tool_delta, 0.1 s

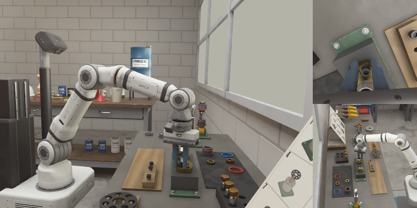R 88 305 786, 0 100 0, -90 0 43, 21. Base. Camera 397, 0 13 99, 100 -2 0

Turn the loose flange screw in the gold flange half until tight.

R499496500500500441500 B500500500
